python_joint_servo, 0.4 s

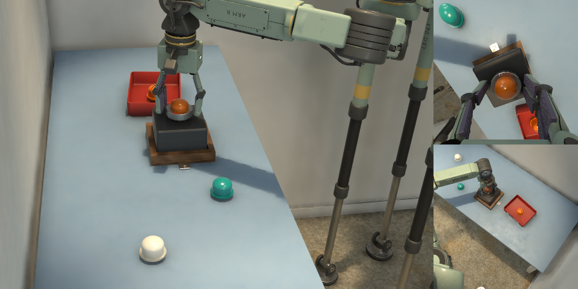R joints -40 110 86 98 70 90 -103, 722 -102 108, 0 0 -100, 69 -72 0, 69. Torso joints 556. Base. Camera 1318 906 768, -48 -69 -54, -84 55 4
arm.servo_j([-0.696, 1.916, 1.510, 1.712, 1.220, 1.577, -1.792])
arm.gripper.move(0.069)
torso.move(0.556)
base.move(0.000, 0.000, 0.000)

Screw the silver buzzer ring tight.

arm.servo_j([-0.697, 1.932, 1.521, 1.709, 1.204, 1.563, -2.556])
